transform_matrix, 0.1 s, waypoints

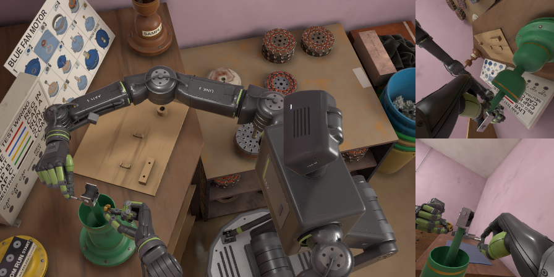R 614 -108 305, -7 86 -50, 28 50 82, 2, tips 15 34 124, 16 58 126, 7 45 62, -10 42 56, -22 42 51. L 522 -35 293, 79 -61 -5, 58 73 36, 0, tips 16 -39 124, 16 -53 126, 6 -45 64, -10 -42 57, -22 -41 52. Base. Camera 436 454 1433, -15 -48 -86, -97 26 3
right matrix: -0.958 0.278 -0.068 0.614 0.084 0.499 0.863 -0.108 0.274 0.821 -0.501 0.305; gripper: 0.002; thumb: 0.015 0.034 0.124; index: 0.016 0.058 0.126; middle: 0.007 0.045 0.062; ring: -0.010 0.042 0.056; little: -0.022 0.042 0.051
left matrix: 0.185 0.583 0.791 0.522 0.315 0.728 -0.609 -0.035 -0.931 0.362 -0.049 0.293; gripper: 0.000; thumb: 0.016 -0.039 0.124; index: 0.016 -0.053 0.126; middle: 0.006 -0.045 0.064; ring: -0.010 -0.042 0.057; little: -0.022 -0.041 0.052
base: 0.000 0.000 0.000

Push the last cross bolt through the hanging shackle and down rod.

right matrix: -0.951 0.298 -0.080 0.615 0.078 0.483 0.872 -0.106 0.299 0.823 -0.483 0.303; gripper: 0.000; thumb: 0.016 0.046 0.121; index: 0.018 0.046 0.122; ring: -0.010 0.043 0.056
left matrix: 0.191 0.576 0.795 0.522 0.322 0.728 -0.605 -0.035 -0.927 0.372 -0.046 0.293; thumb: 0.017 -0.046 0.122; index: 0.017 -0.047 0.123; ring: -0.010 -0.041 0.058; little: -0.021 -0.040 0.052
